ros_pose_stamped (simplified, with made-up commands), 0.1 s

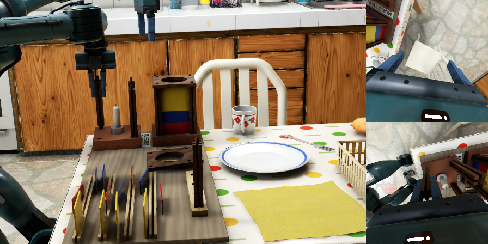R 342 139 149, 0 0 -100, 100 4 0, 18. L 487 371 278, 1 0 -100, -26 97 0, 110. Base. Camera 515 -1469 532, 4 96 -29, 100 -5 -3
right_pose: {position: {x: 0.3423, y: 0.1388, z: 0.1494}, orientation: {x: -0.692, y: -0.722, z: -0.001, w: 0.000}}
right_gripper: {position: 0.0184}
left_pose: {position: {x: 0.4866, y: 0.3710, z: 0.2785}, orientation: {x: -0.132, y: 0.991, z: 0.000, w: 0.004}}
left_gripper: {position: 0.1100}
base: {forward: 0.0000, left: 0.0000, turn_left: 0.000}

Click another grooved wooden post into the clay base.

right_pose: {position: {x: 0.3423, y: 0.1388, z: 0.1433}, orientation: {x: -0.692, y: -0.722, z: -0.001, w: 0.000}}
right_gripper: {position: 0.0005}
base: {forward: 0.0001, left: 0.0000, turn_left: 0.000}
